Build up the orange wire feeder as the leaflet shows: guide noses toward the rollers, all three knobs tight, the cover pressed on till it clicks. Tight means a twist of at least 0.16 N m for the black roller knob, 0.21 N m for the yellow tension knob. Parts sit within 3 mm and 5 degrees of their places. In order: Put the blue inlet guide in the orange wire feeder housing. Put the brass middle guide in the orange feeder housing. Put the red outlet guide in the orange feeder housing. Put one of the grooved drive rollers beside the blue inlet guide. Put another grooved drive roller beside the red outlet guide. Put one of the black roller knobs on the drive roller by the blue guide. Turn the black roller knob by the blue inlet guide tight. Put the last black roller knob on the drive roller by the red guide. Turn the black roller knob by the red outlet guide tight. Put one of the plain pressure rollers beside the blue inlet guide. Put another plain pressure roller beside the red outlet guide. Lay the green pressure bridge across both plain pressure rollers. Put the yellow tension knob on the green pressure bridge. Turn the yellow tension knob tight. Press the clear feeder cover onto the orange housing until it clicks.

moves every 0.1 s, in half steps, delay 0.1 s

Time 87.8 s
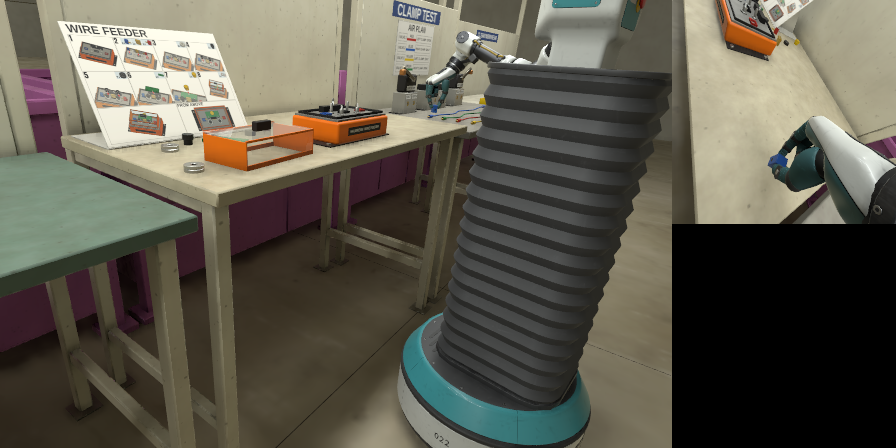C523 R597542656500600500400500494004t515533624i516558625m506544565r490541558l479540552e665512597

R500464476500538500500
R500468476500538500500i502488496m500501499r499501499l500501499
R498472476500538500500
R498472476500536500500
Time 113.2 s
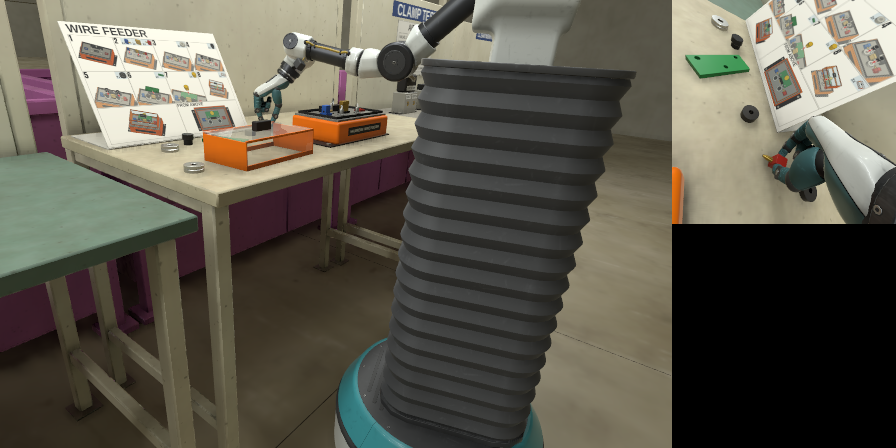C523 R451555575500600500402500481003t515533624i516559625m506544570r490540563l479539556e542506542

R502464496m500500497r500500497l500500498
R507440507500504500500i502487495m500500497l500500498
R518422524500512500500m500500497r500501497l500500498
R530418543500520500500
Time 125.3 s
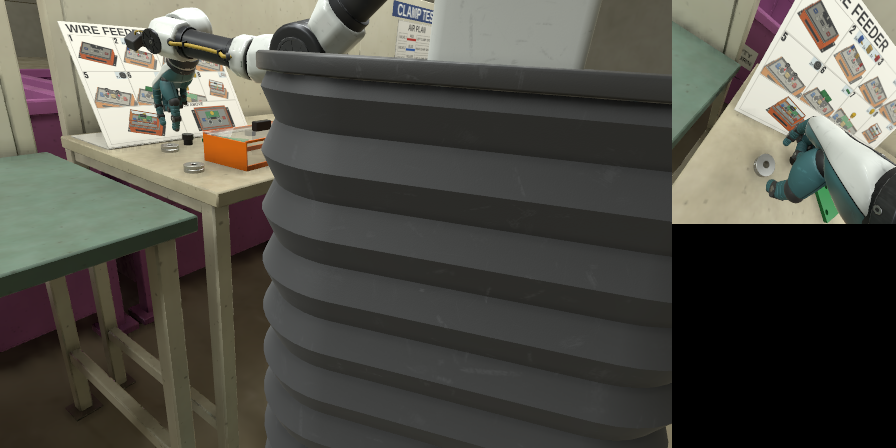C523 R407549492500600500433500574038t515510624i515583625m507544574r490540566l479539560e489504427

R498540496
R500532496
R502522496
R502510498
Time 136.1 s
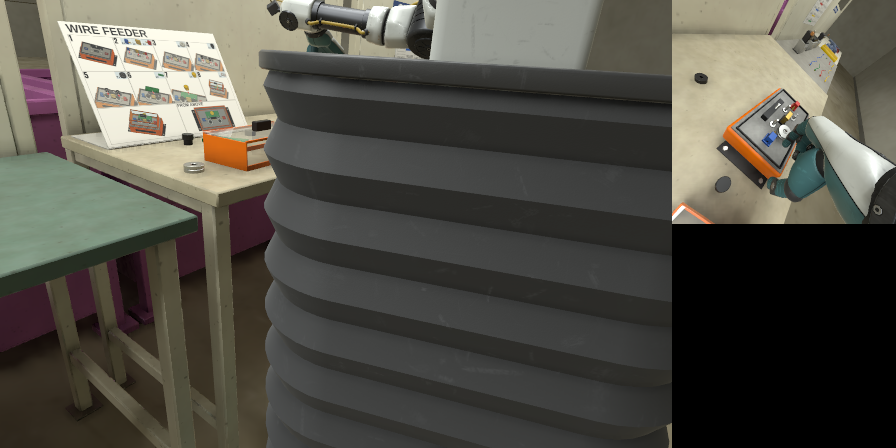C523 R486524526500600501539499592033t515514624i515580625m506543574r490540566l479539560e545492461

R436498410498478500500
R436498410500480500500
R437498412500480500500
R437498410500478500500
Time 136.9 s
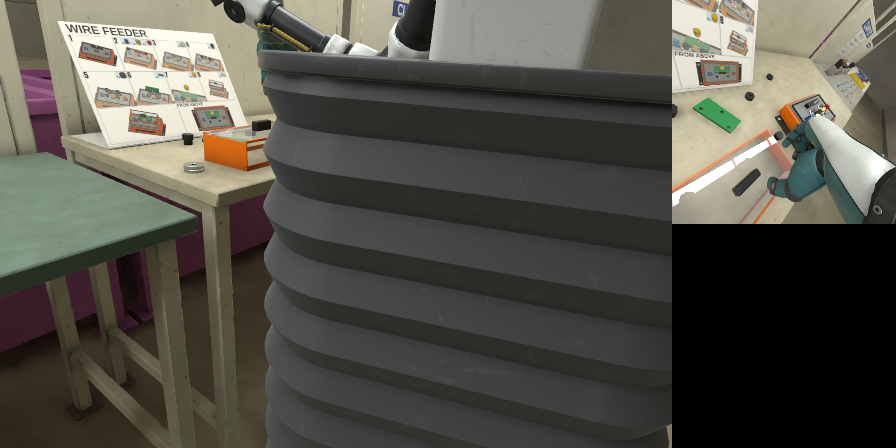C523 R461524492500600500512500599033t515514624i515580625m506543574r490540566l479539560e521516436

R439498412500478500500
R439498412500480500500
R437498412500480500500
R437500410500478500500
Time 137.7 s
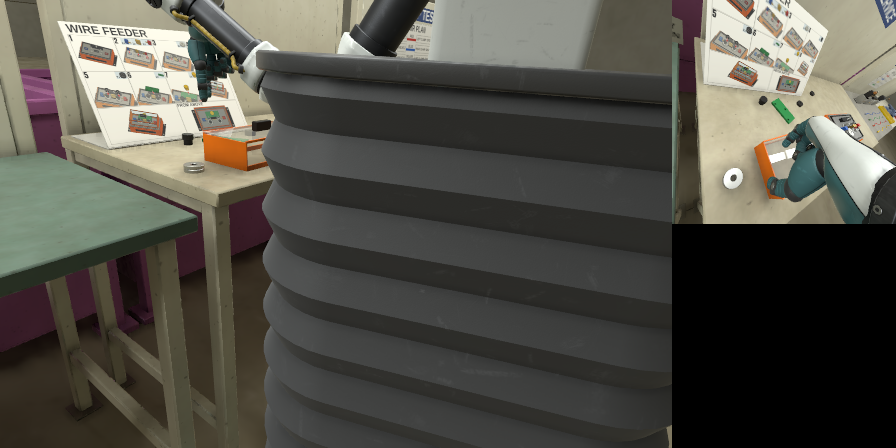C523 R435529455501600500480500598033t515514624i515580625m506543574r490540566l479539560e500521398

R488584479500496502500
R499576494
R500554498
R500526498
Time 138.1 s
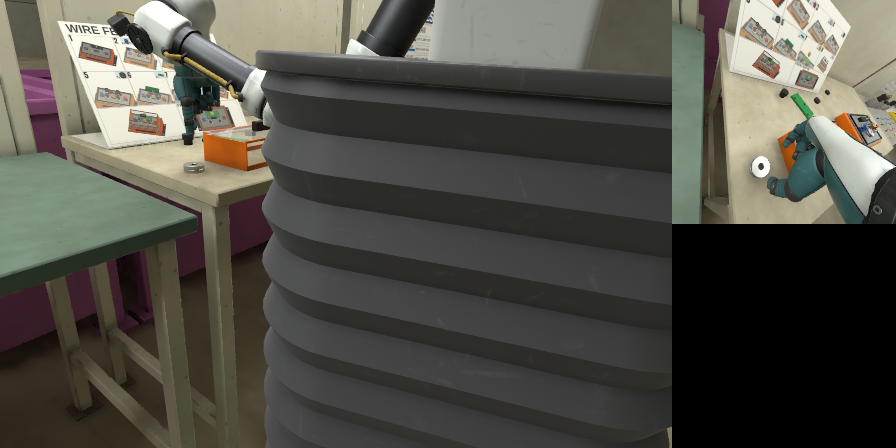C523 R433544453500600500479500598033t515514624i515580625m506543574r490540566l479539560e505524394

hold
hold
hold
hold
hold
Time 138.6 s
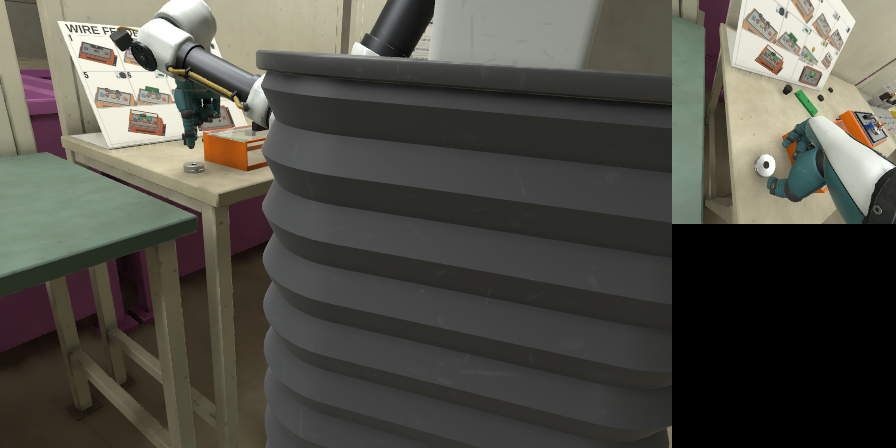C523 R433546452500600500479500598033t515514624i515580625m506543574r490540566l479539560e506524394

R502498498
R502498500
hold
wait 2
R500516498t500497500i500504500
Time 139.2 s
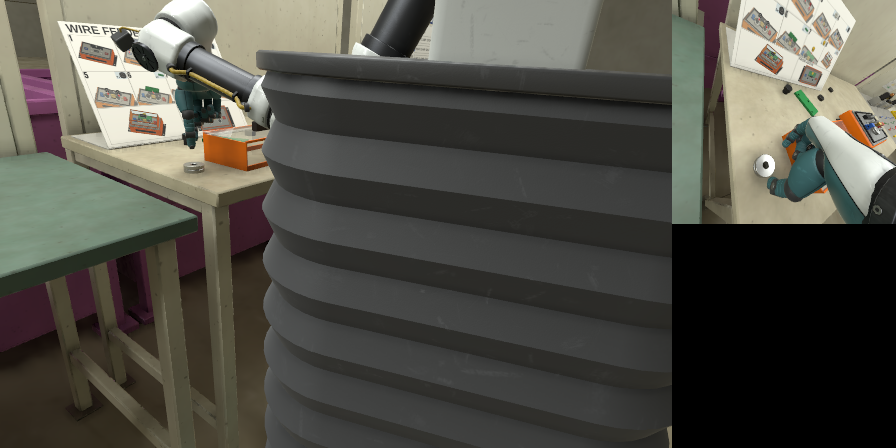C523 R433546453500600500479500598033t515514624i515580625m506543574r490540566l479539560e506524394

R498536496
R498548496t500497500
R498542496500498500500
R500534498
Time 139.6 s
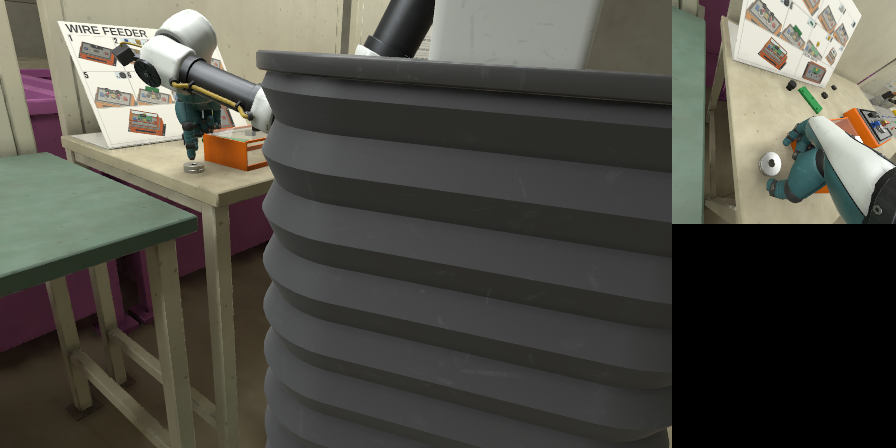C523 R432555452500600500478500598038t515511624i515583625m506543574r490540566l479539560e508525394

R502524498
R502512498
hold
hold
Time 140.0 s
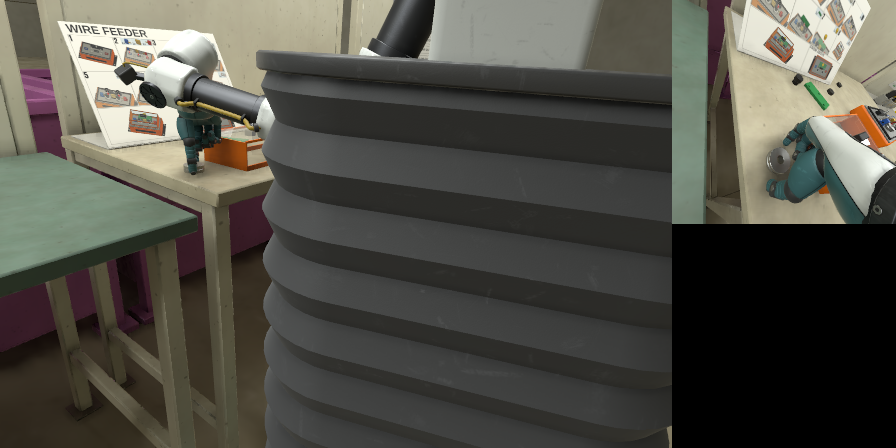C523 R433558453500600500478500597038t515511624i515583625m506543574r490540566l479539560e509525394

Rt500506500i500495500
hold
Ri500495500
Rt500504500i500495500
Ri500495500
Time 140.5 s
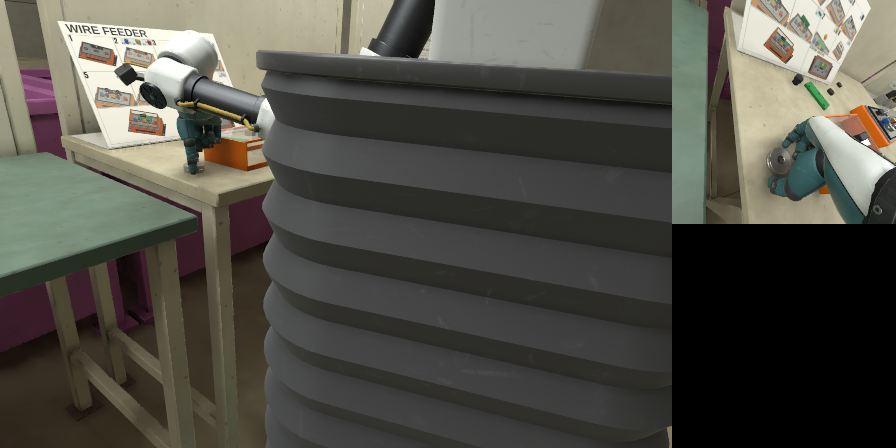C523 R433558453500600500478500597030t515516624i515578625m506543574r490540566l479539560e509525394

Rt500503500i500495500
Rt500504500i500495500
Rt500504500i500495500
Rt500504500i500499500
Ri500496499
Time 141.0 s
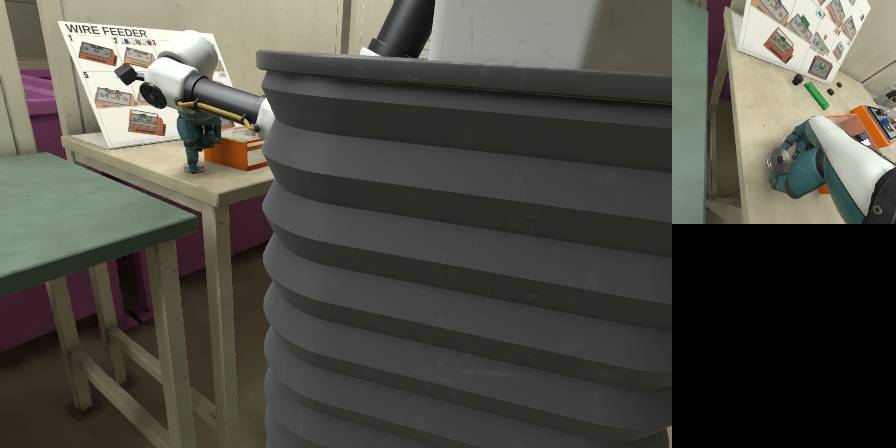C523 R433558453500600500478500597022t515521624i515573626m506543574r490540566l479539560e509525394

Rt501510498i501488497m500500498r500500498l500500498
Rt501517496i502481495m501500497r500500497
Rt501519495i502480495m501500497r500500497l501500497
Rt501520495i502480495m500500497r500500497
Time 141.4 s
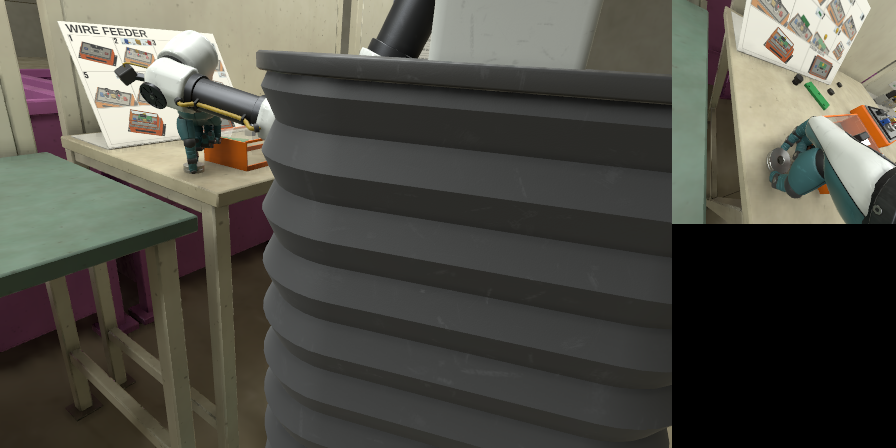C523 R433558453500600500478500597020t515522624i515571625m507543571r490540563l479539557e509525394

R500492498i503480495m500500497r500500497l501501497
R500476498m500500497r500500497
R500454502500502500500m500500497r500500497l500500498
R496434518500506500500m500500497r500501497l500500498
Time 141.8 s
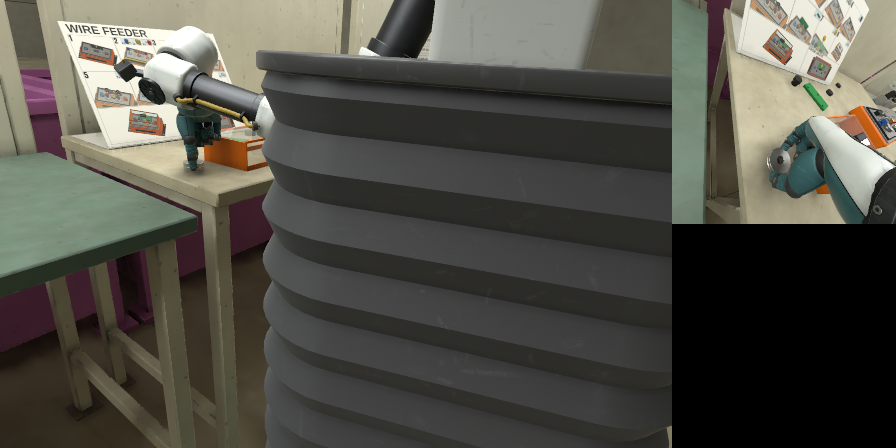C523 R432554453500600500478500598020t515522624i516570625m507543567r490540560l479540554e508525394

R495422538500512500500
R491426559500520500500m500500497r500501498l500501498
R488440573500526500500
R485448581500528500500
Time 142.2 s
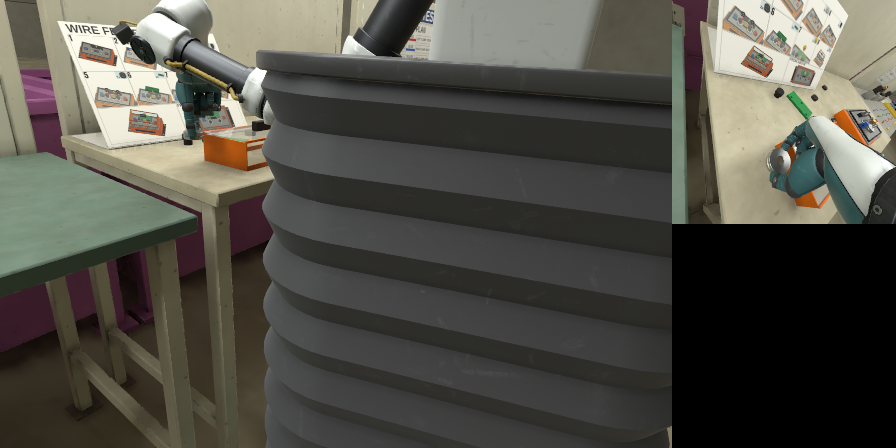C523 R430541464500600500491500600020t515522624i516570625m507543564r491541557l479541552e500520405

R487452583500528500500m500501499r499501499l500501499
R487454583500528500500
R487452585502530500500
R487454581502528500500
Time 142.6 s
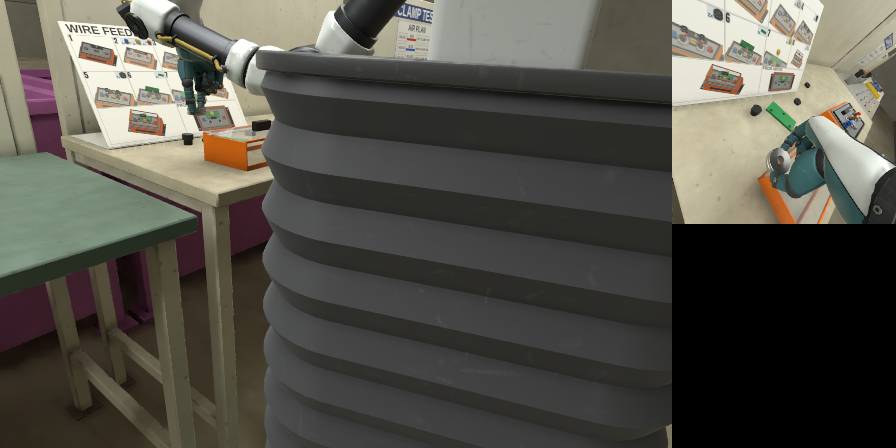C523 R427532482500600500512500599020t515522624i516570625m507544563r490542556l478541551e490509419

R489456575502526500500
R491464559500522500500
R494472544500516500500
R498484522
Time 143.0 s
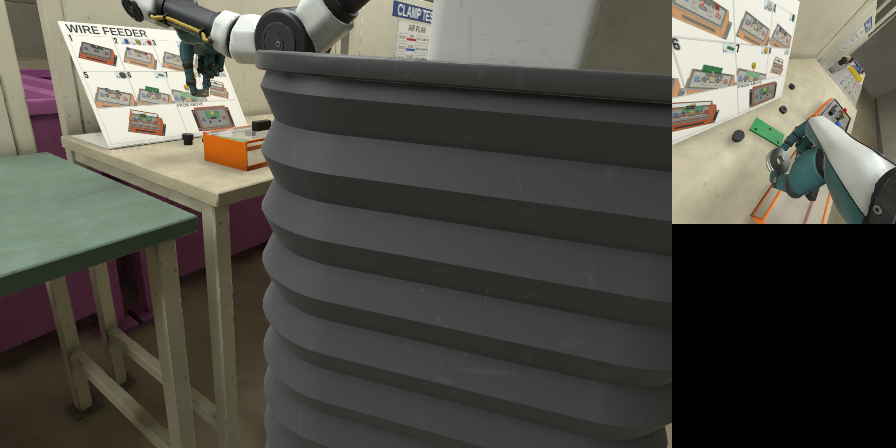C523 R425525496500600499528501596020t515522624i516570625m507544563r490542556l478542551e483497427

hold
R500494496
R500494496502500502500
hold
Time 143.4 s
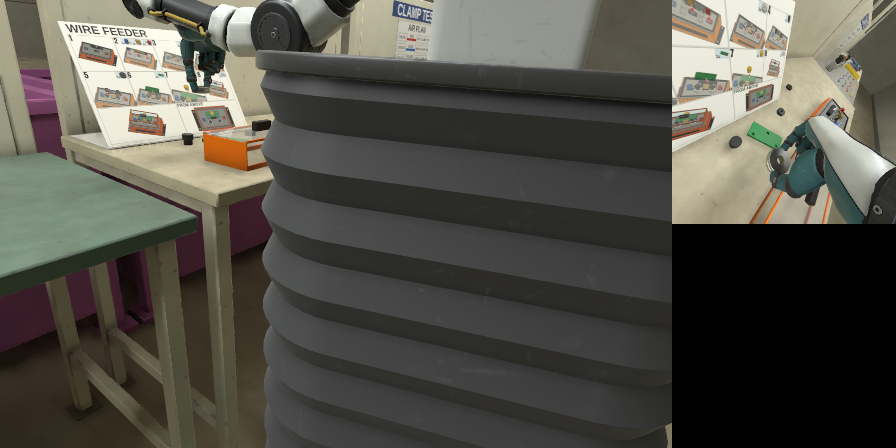C523 R425525497500600500528500596020t515522624i516570625m507544563r490542556l478542551e482496428

hold
B500498498
B499493494
B497485487
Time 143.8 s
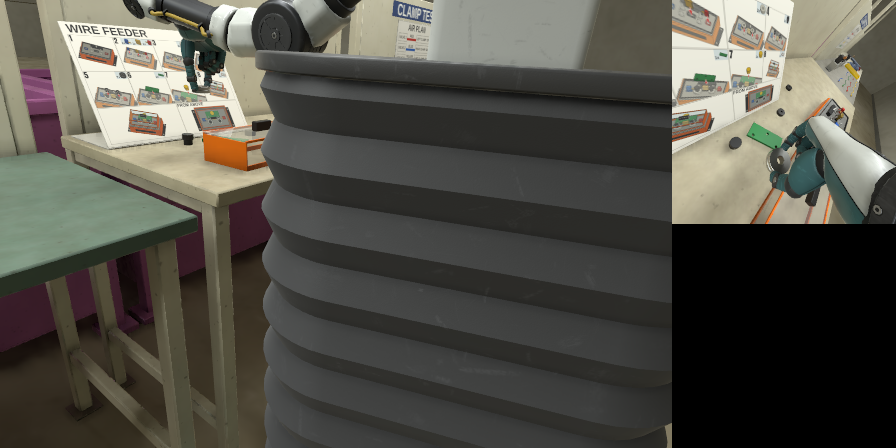C523 R427525499500600500529500596020t515522624i516570625m507544563r490542556l478542551e484497429

B496477480
B495470474
B494465469
B492459464
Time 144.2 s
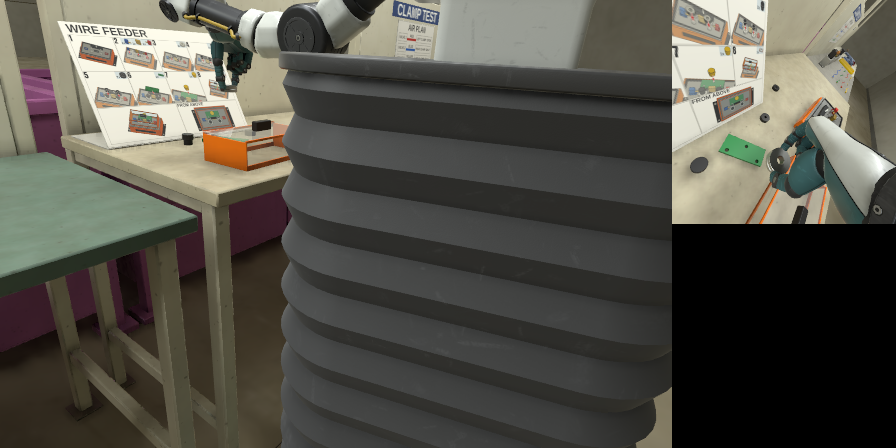C523 R447525520500600500537500593020t515522624i516570625m507544563r490542556l478542551e496497443

B491455461
B491454460
B491453458
Rt503520495m500501500r500501499 B491453458
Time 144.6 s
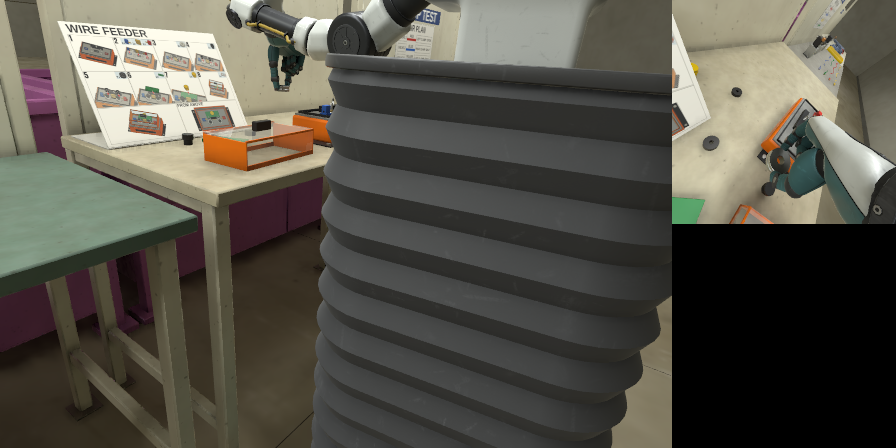C523 R475525544500600500547500588020t515522624i516570625m507544563r490542556l478542551e518497464

B491456461
B492459463
B493463467
B494469472
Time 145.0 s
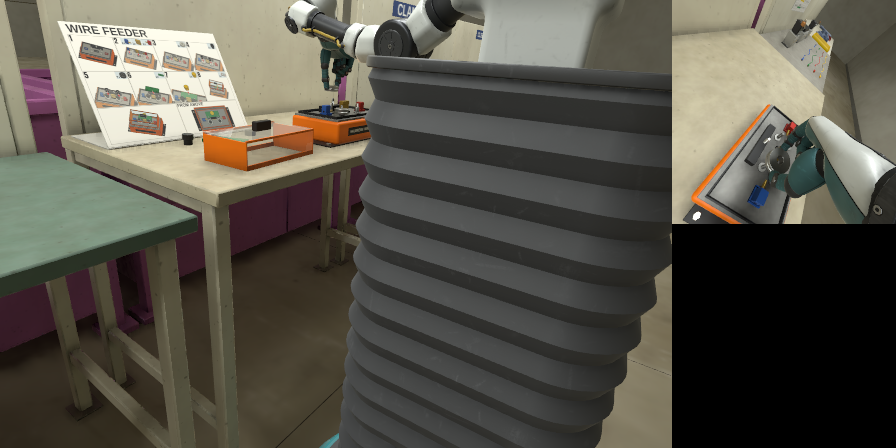C523 R506525564499600500557500582021t516522624i516570625m506545563r490543556l478542551e539497480

B495476479
B497482485
B499491492
hold
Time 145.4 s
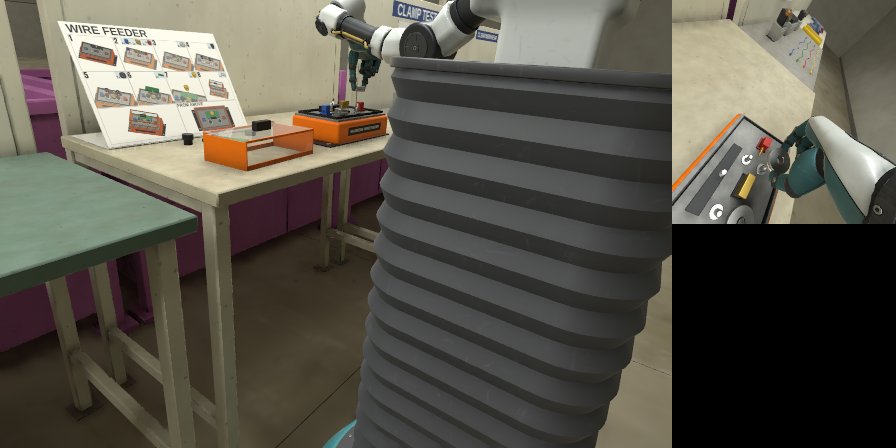C523 R521525572499600500561501580021t516522624i516570625m506545563r490543556l478542551e549497487

hold
Rt500520495
hold
hold
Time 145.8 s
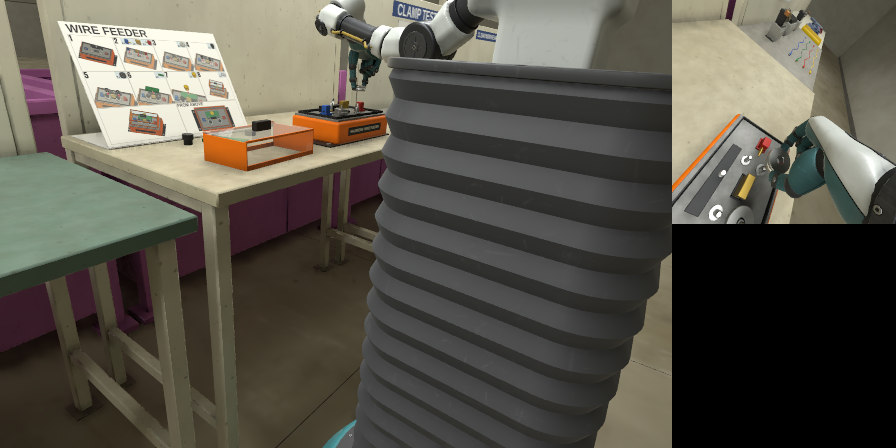C523 R520525572500600500560500580021t516522624i516570625m506545563r490543556l478542551e549497487

hold
hold
hold
hold
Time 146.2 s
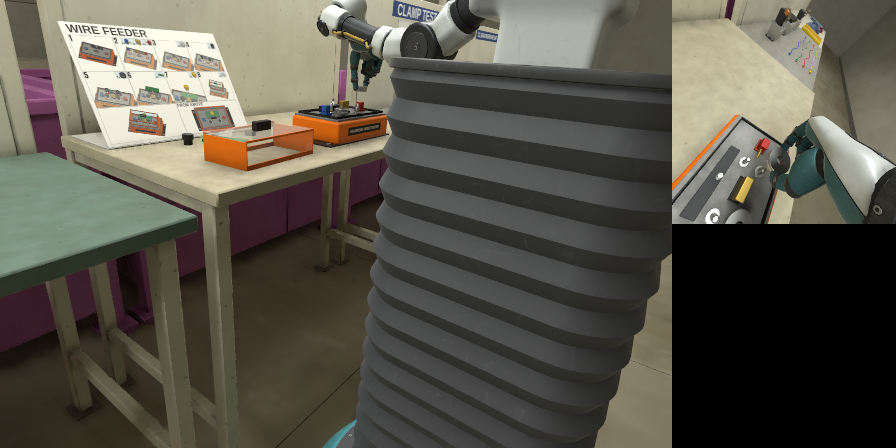C523 R520525572500600500561500580021t515522624i516570625m506545563r490543556l478542551e549497487

R497510492
R495526490
R497536488500500498500
R499532492
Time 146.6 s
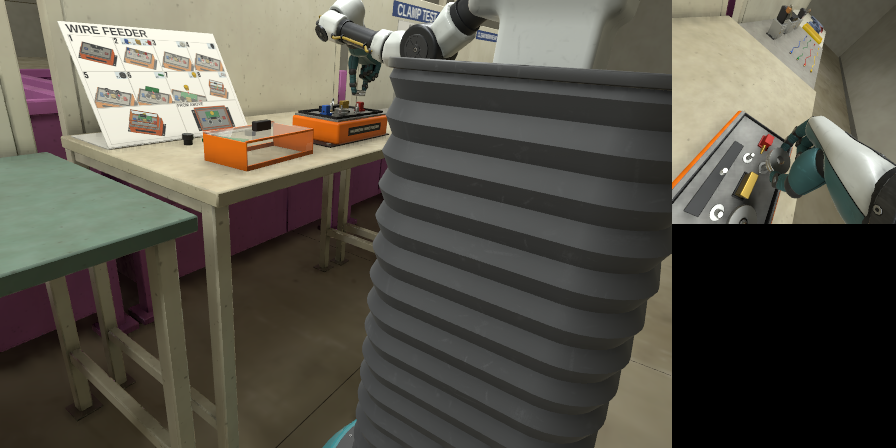C523 R519530571500600500561500580021t515522624i516570625m506545563r490543556l478542551e549498485

R499526494
R500518496
R500508498
hold
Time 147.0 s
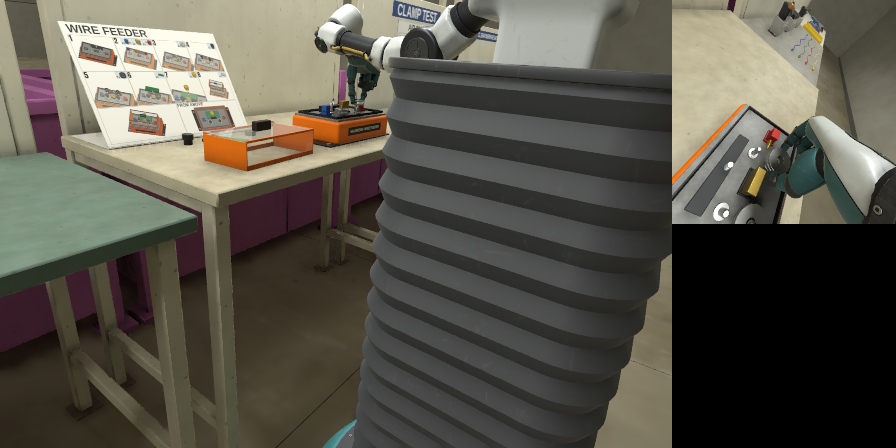C523 R519535571500600500561500580021t515522624i516570625m506545563r490543556l478542551e550500484

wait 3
R500496496
R500500498
R500504498
R500506496
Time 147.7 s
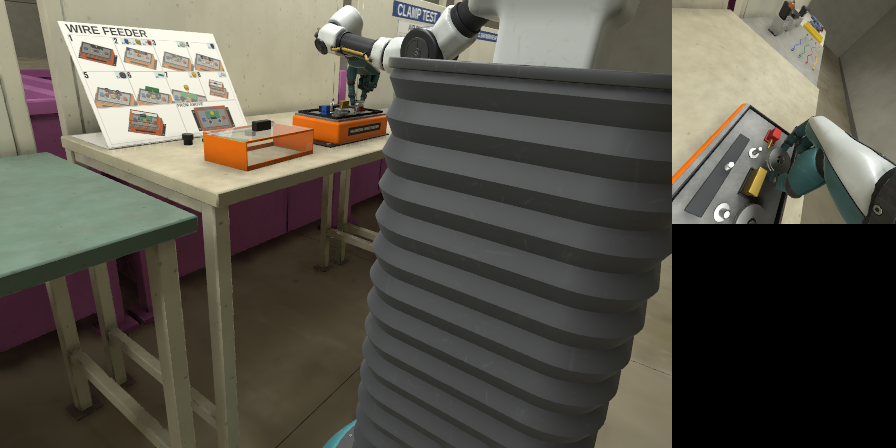C523 R519536571500600500561500580021t515522624i516570625m506545563r490543556l478542551e549499484

R500506496
R500508496
R500508496
R500508496
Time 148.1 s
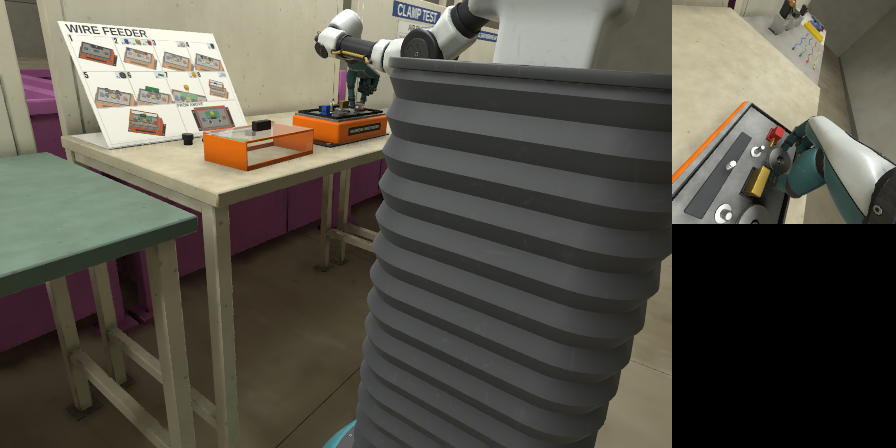C523 R519539571500600500561500580021t515522624i516570625m506545563r490543556l478542551e550500484

R500506498
R500504498
hold
hold
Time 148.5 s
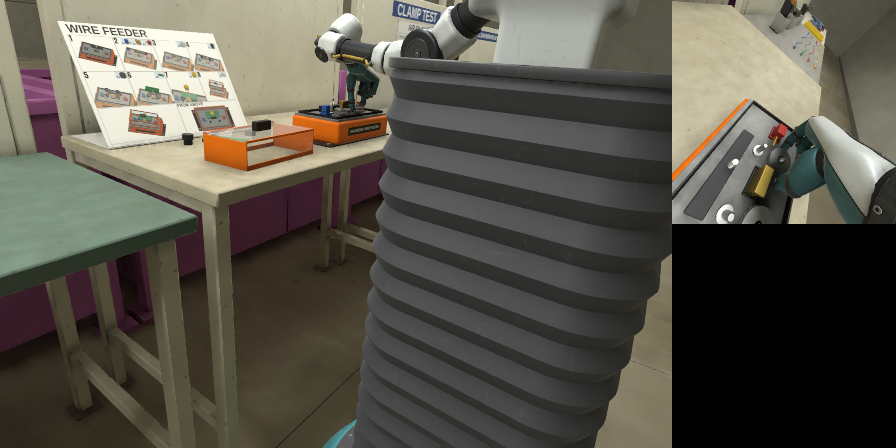C523 R519540571500600500561500580021t515522624i516570625m506545563r490543556l478542551e550500484

Rt501510498i501490498
Rt499500500i500499500
Rt500498500i500502500
Rt500496500i500504500
Rt500493500i500507500m500499503r500499502l500499501
Ri500507500m500499506r500498506l501497503
Ri500504500m500500506r500499505l501498505
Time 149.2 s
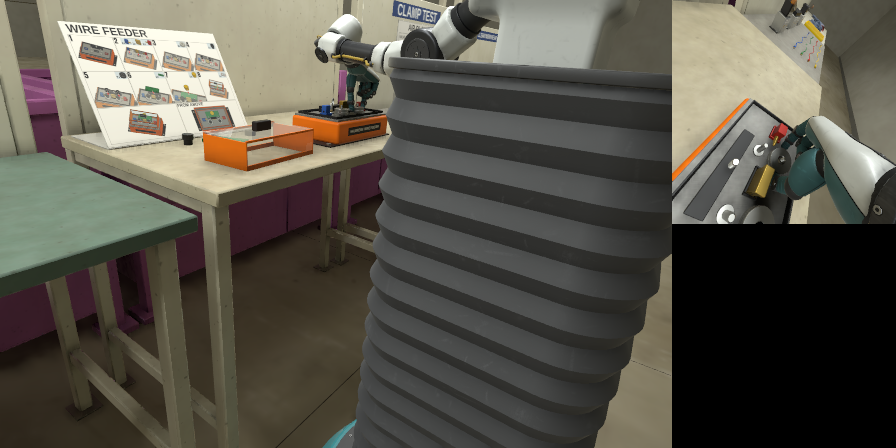C523 R519540571500600500561500580031t515515624i515578625m506544566r490541558l478540552e550500484

Rt501499500m500500506r500499503
R500482496m500499505r500500502l500500502
R500458496m500499504r500500502l500500502
R495436494500494500500r500500502
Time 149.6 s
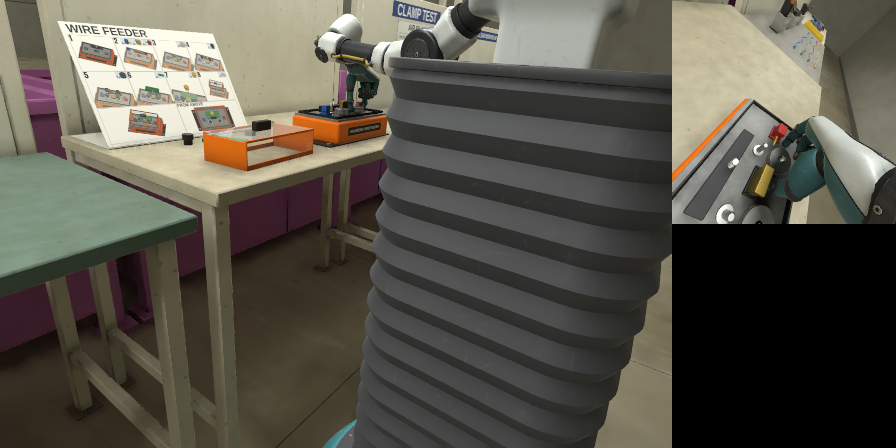C523 R519538570500600500561500580033t515514624i515579625m506544573r490541562l479539556e550500484

R487426485500486500500r500500502l500500502
R480436474500476500500r500500502
R473458466500468500500r500500502l501500502
R467480463500462500500r500500502
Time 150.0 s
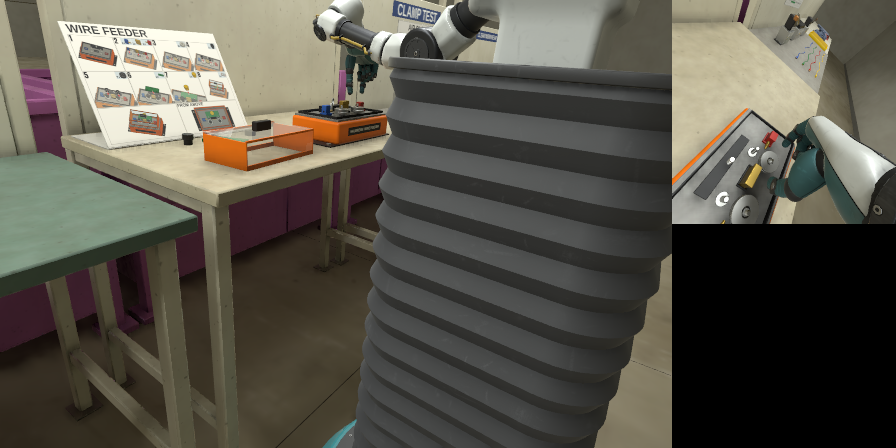C523 R515525566500600500547500588033t515514624i515579625m506543574r490541565l479539559e549501482

R467488463500462500500
R467492463500462500500
R467494463500462500500
R467496463500462500500
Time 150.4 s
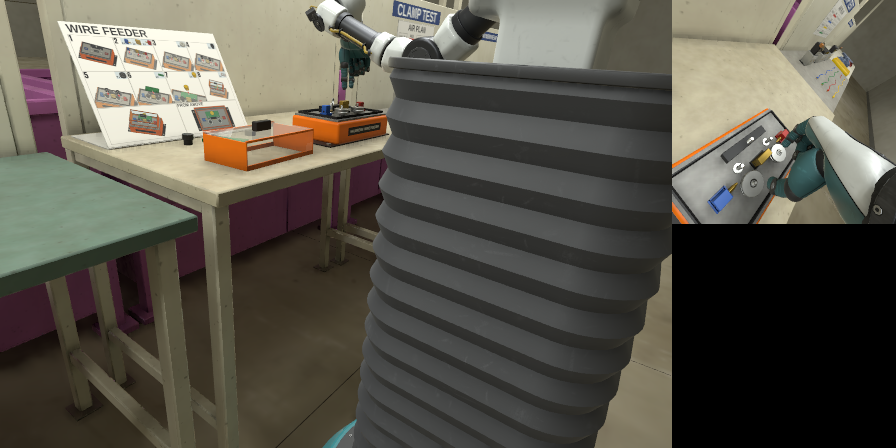C523 R508524559500600500521500598033t515514624i515579625m506543574r490541566l479539560e550506477

R467496463500462500500
R467496463500462500500
R467496463500462502500
R467496463500462502500
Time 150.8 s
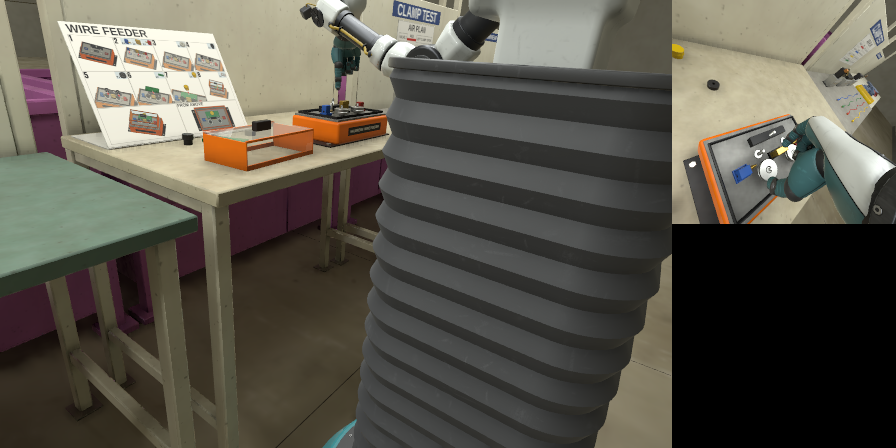C523 R501524552500600500494500600033t515514624i515579625m506543574r490541566l479539560e550509472

R467496463500462500500
R467498463500462500500
R467498463500462500500
R467496463500462500500
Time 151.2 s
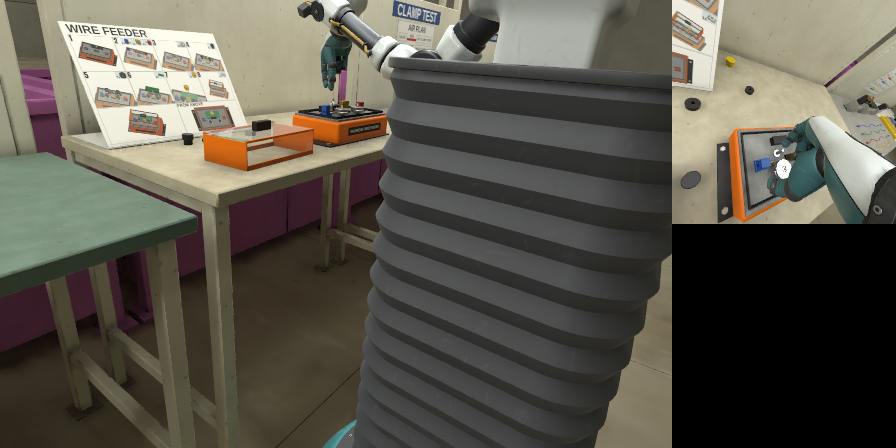C523 R494524545500600500467500594033t515514624i515579625m506543574r490541566l479539560e549511468

R467496463500462500500
R467496463500462502500
R469498463498464502500
R469500463500464500500
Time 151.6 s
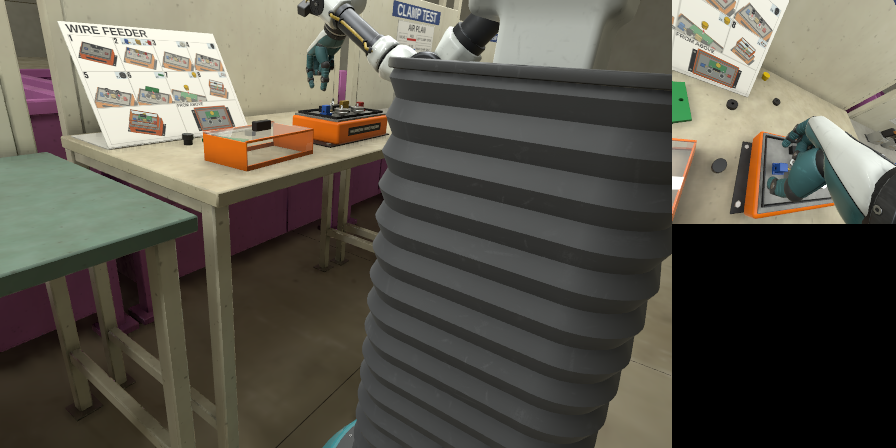C523 R488524539500600500445500584033t515514624i515579625m506543574r490541566l479539560e548512465

R467502463500462500500
R467508463500462500500
R467516463500462502500
R473538468500468500500
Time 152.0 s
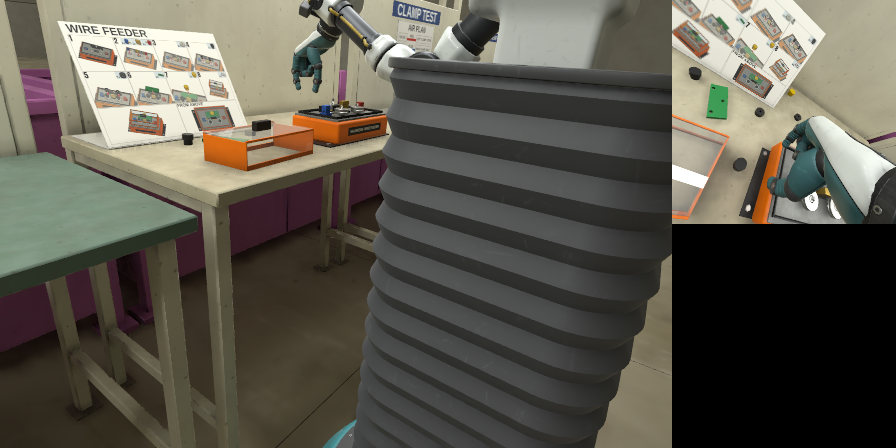C523 R480526531500600500423500563033t515514624i515579625m506543574r490541566l479539560e547512463

R480564476500476500500
R487574485500486500500
R497566492
R500540496
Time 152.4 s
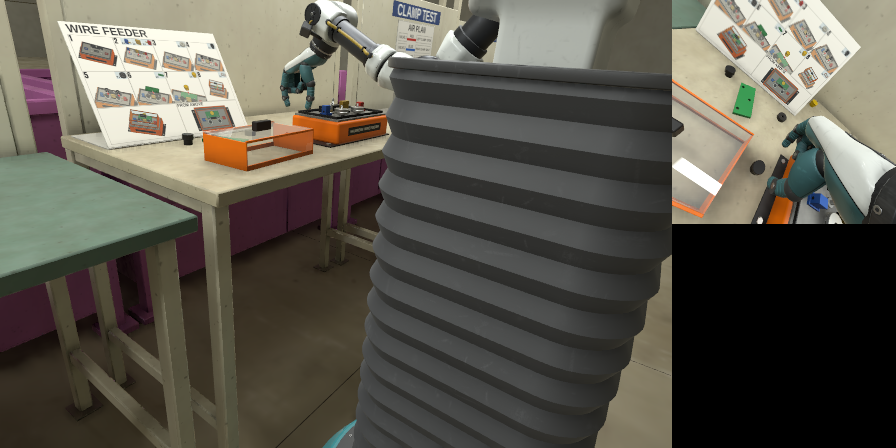C523 R477540528500600500416500554033t515514624i515579625m506543574r490541566l479539560e549515460

R502516498500500502500
R500500498
hold
hold
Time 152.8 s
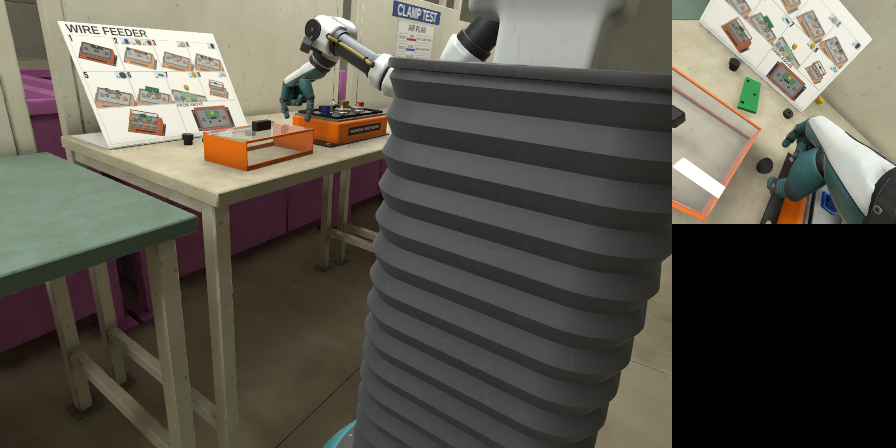C523 R477543528500600500416500554033t515514624i515579625m506543574r490541566l479539560e550516460

R501516494t500503500i500497500
R501536492t500510499i500491499m500500499r500500498l500500499
R503546492t500504500i500496500m499500500r500499500l499500500
R500542496t500499500i500501500m500500501l500500501
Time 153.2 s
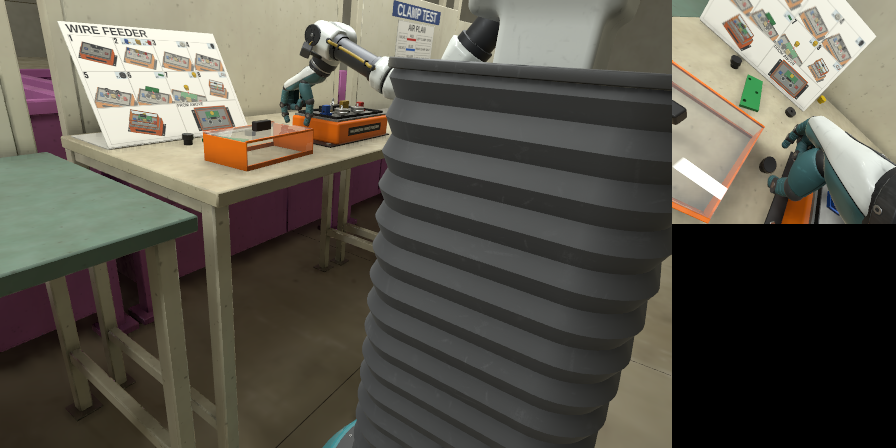C523 R477548527500600500416500554024t515520624i515574625m506543573r490541565l479539559e551517458

R500534498m500500501r500500501l500500501
R500524498
R502510498
hold
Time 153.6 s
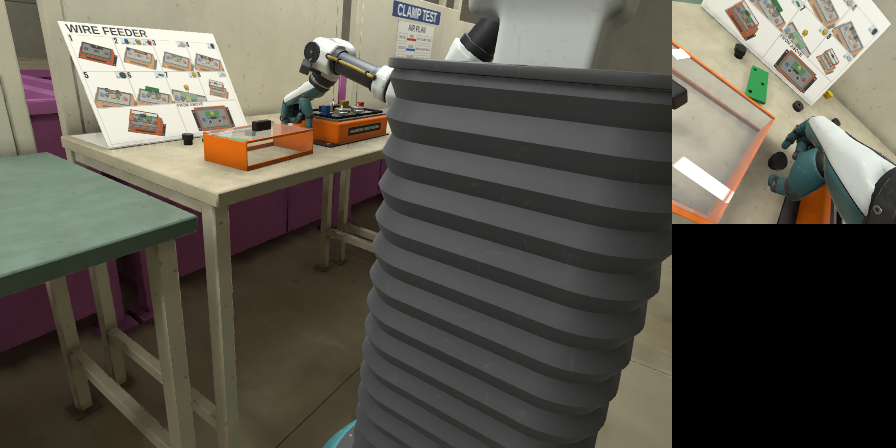C523 R477555527500600500416500554028t515517624i515576625m506543574r490540566l478539560e552518458

R500496496
hold
hold
Rt500506500i500496500
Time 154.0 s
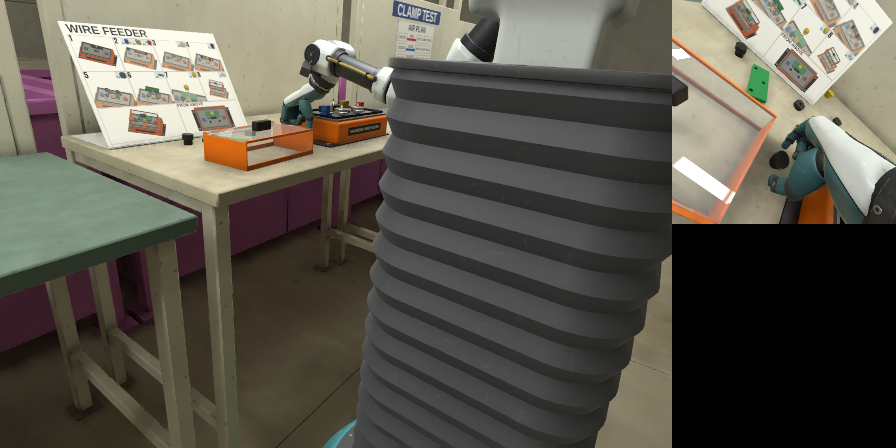C523 R477555527500600500416500554028t515517624i515576625m506543574r490540566l478539560e552518458

hold
Ri500496500
Rt500504500i500496500
Rt500504500i500496500
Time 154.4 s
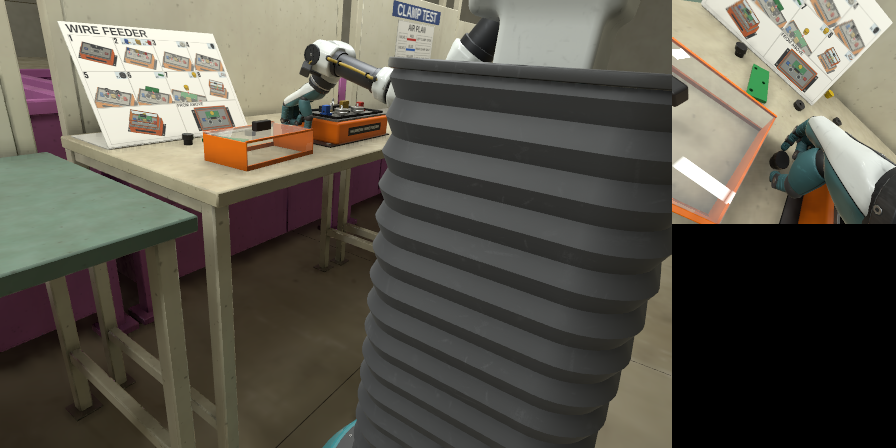C523 R477555527500600500416500554019t515524624i515571625m506543574r490540566l478539560e552518458

Ri500496500
Rt500504500i500496500
Rt499504500i499496500
Rt500504500i500496500
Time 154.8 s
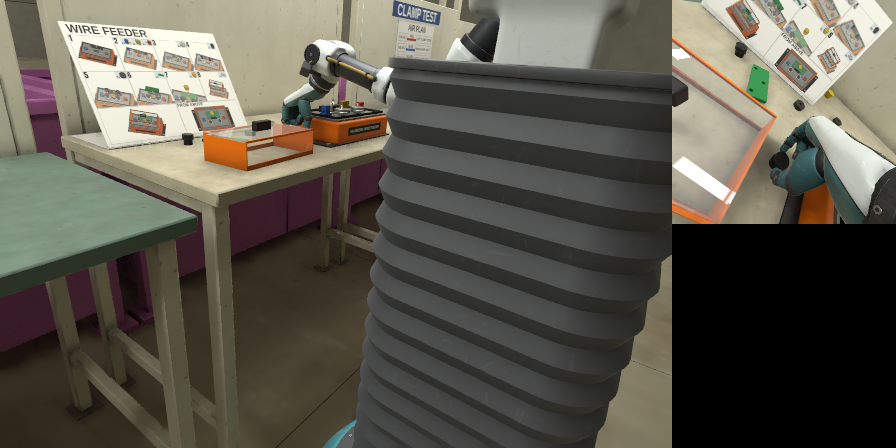C523 R477555527500600500416500554013t515527624i515567625m506543574r490540566l478539560e552518458

Rt500501500i500499500
Rt501506498i501493498m500500499r500500499l501500499
Rt501512497i502488497m500500497r500500497l501500497
Rt501514496i502486496
Rt501514496i502486496m500500497r500500497l501500497
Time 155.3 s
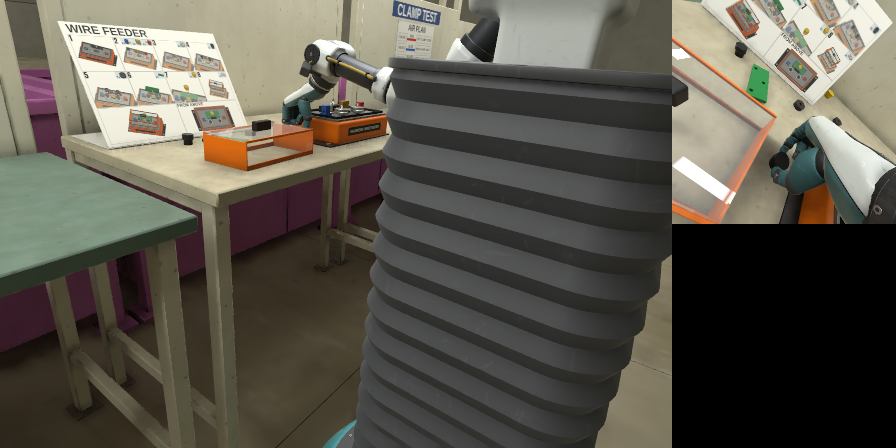C523 R477555527500600500416500554011t515529624i516566625m506543572r490540564l479539558e552518458

Rt501515496i501485496m500500497r500500497l501500497
Rt501515496m500500497r500500497
R500482498t501516495i502484495m500500497r500500497l500500498
R500460498m500500497r500500497l500500498
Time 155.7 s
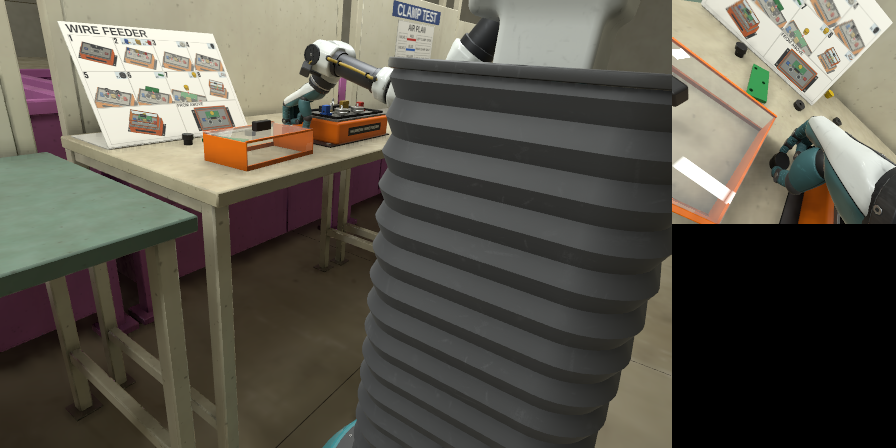C523 R477555527500600500416500554010t515529624i515565625m506544569r490540561l480539555e552518458

R500430498m500500497l500501498
R500404498m500500497r500501498l500501498
R504388502500494498500
R513390509500486498500m500501498l500501499
